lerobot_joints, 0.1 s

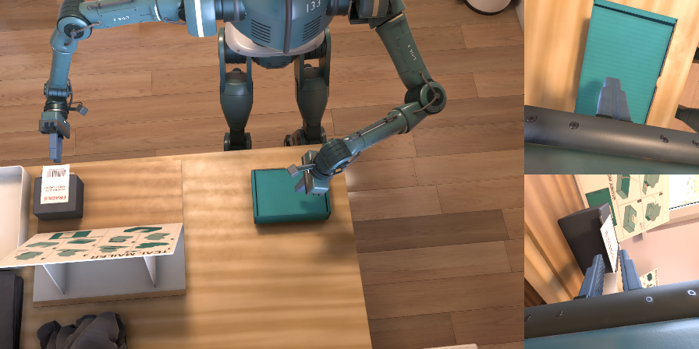R joints -8 84 -71 62 -98 -76 114, 304 -668 850, 100 0 -10, 10 -2 100, 22. L joints 63 27 -73 96 72 -76 -27, 466 20 893, 6 -35 -94, -100 1 -7, 0. Torso joints 413. Base. Camera 965 -155 2323, -36 5 -93, 8 100 2
{"right_j1.pos": -7.8, "right_j2.pos": 84.1, "right_j3.pos": -71.1, "right_j4.pos": 62.1, "right_j5.pos": -98.2, "right_j6.pos": -75.5, "right_j7.pos": 114.3, "right_grip.pos": 20, "left_j1.pos": 62.7, "left_j2.pos": 27.2, "left_j3.pos": -72.6, "left_j4.pos": 96.4, "left_j5.pos": 71.9, "left_j6.pos": -76.4, "left_j7.pos": -27.4, "left_grip.pos": 0, "t1.pos": 412.5, "forward.pos": 0.0, "left.pos": 0.0, "turn_left.pos": 0.0}

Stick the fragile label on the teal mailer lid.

{"right_j1.pos": -4.2, "right_j2.pos": 77.7, "right_j3.pos": -68.9, "right_j4.pos": 54.4, "right_j5.pos": -100.9, "right_j6.pos": -76.0, "right_j7.pos": 115.6, "right_grip.pos": 19, "left_j1.pos": 62.7, "left_j2.pos": 27.3, "left_j3.pos": -72.6, "left_j4.pos": 96.4, "left_j5.pos": 71.9, "left_j6.pos": -76.4, "left_j7.pos": -27.4, "left_grip.pos": 0, "t1.pos": 412.7, "forward.pos": 0.0, "left.pos": -0.1, "turn_left.pos": 0.0}
